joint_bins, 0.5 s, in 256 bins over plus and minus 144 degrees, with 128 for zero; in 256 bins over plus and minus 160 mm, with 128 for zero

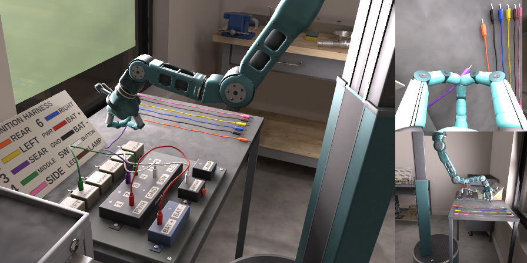R joints 21 20 80 1 -65 127, 519 -242 833, -6 -51 -86, -91 -32 25, 2, tips 0 -11 135, 6 3 133, -9 5 136. Torso joints 711. Base. Camera 434 888 1397, -11 -88 -46, -99 9 6

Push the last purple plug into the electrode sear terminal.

128 128 131 128 125 128 0 128 130 127 126 127 127 131 127 127 128 128 128 128
